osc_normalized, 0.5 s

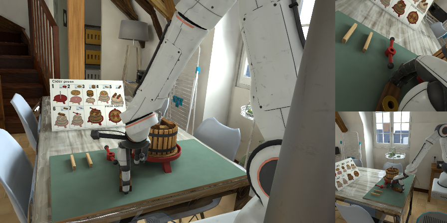R 523 164 36, 1 0 -100, 98 -19 1, 110, tips 21 0 177, 33 131 178, 9 131 178, -14 57 94, -31 56 84. Base. Camera -160 338 463, 88 -40 -25, -39 -92 9

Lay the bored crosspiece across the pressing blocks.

[0.000, 0.000, 0.000, 0.000, 0.000, 0.000, -0.36, 0.003, 0.095, 0.005, -0.001, -0.043, 0.006, 0.000, -0.034, 0.000, 0.005, -0.001, -0.025, 0.004, 0.009, -0.023, 0.000, 0.000, 0.000]
